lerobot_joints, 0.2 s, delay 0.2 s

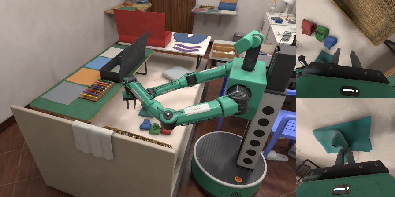R joints 64 -4 -72 51 31 -94 52, 732 3 71, 28 -37 -89, 7 93 -36, 12. L joints 76 33 -62 69 71 -104 -28, 733 292 259, 1 0 -100, 85 53 1, 35. Torso joints 397. Base. Camera 160 1330 1150, 32 -75 -57, -92 -39 0
{"right_j1.pos": 63.7, "right_j2.pos": -4.3, "right_j3.pos": -72.4, "right_j4.pos": 50.8, "right_j5.pos": 31.1, "right_j6.pos": -94.0, "right_j7.pos": 52.2, "right_grip.pos": 11, "left_j1.pos": 76.3, "left_j2.pos": 33.5, "left_j3.pos": -61.9, "left_j4.pos": 69.0, "left_j5.pos": 71.0, "left_j6.pos": -103.7, "left_j7.pos": -27.9, "left_grip.pos": 32, "t1.pos": 397.4, "forward.pos": 0.0, "left.pos": 0.0, "turn_left.pos": 0.0}

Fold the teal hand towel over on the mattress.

{"right_j1.pos": 63.6, "right_j2.pos": -8.8, "right_j3.pos": -73.5, "right_j4.pos": 43.7, "right_j5.pos": 29.7, "right_j6.pos": -92.3, "right_j7.pos": 52.5, "right_grip.pos": 7, "left_j1.pos": 76.3, "left_j2.pos": 33.5, "left_j3.pos": -61.9, "left_j4.pos": 69.0, "left_j5.pos": 71.0, "left_j6.pos": -103.7, "left_j7.pos": -27.9, "left_grip.pos": 32, "t1.pos": 397.4, "forward.pos": 0.0, "left.pos": 0.0, "turn_left.pos": 0.0}
